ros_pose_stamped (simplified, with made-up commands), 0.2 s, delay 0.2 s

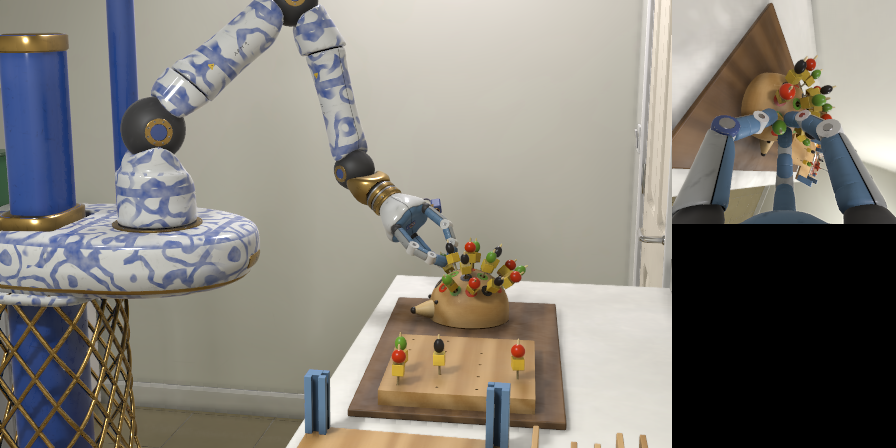R 575 14 97, 73 -46 -51, 6 -70 71, 11, tips 0 -17 146, 8 4 146, -12 8 146. Base. Camera 765 -1654 503, -22 95 -20, 98 22 -1
pose: {position: {x: 0.5748, y: 0.0144, z: 0.0966}, orientation: {x: 0.851, y: 0.179, z: 0.355, w: 0.344}}
gripper: {position: 0.0110}
thumb: {thumb_x: 0.0000, thumb_y: -0.0173, thumb_z: 0.1461}
index: {index_x: 0.0076, index_y: 0.0041, index_z: 0.1462}
middle: {middle_x: -0.0120, middle_y: 0.0084, middle_z: 0.1462}
base: {forward: 0.0000, left: 0.0000, turn_left: 0.000}

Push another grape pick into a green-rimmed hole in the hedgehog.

pose: {position: {x: 0.5752, y: 0.0141, z: 0.0963}, orientation: {x: 0.851, y: 0.179, z: 0.355, w: 0.344}}
gripper: {position: 0.0206}
thumb: {thumb_x: 0.0000, thumb_y: -0.0230, thumb_z: 0.1460}
index: {index_x: 0.0111, index_y: 0.0061, index_z: 0.1461}
middle: {middle_x: -0.0173, middle_y: 0.0109, middle_z: 0.1461}
base: {forward: -0.0001, left: 0.0000, turn_left: 0.000}
